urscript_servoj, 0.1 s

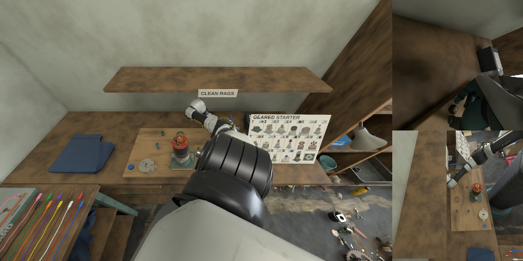R joints 6 50 53 25 -95 94, 191 -680 37, -20 29 -93, -61 -79 -12, 13, tips 15 26 125, 15 66 126, 6 44 74, -10 41 66, -21 39 59. Torso joints 436. Base. Head -65 49. Camera 24 -76 735, 27 -59 -76, -91 -42 0
servoj([0.1091, 0.8710, 0.9303, 0.4377, -1.6578, 1.6478])
rq_move(220)
set_thumb([0.015, 0.026, 0.125])
set_index([0.015, 0.066, 0.126])
set_middle([0.006, 0.044, 0.074])
set_ring([-0.010, 0.041, 0.066])
set_little([-0.021, 0.039, 0.059])
set_torso([0.436])
set_base([0.000, 0.000, 0.0000])
set_head([-1.1334, 0.8610])

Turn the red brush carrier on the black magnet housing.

servoj([0.1129, 0.8648, 0.9216, 0.4347, -1.6517, 1.6458])
rq_move(217)
set_index([0.015, 0.067, 0.126])
set_middle([0.006, 0.043, 0.074])
set_little([-0.022, 0.039, 0.059])
set_base([0.000, 0.000, 0.0001])
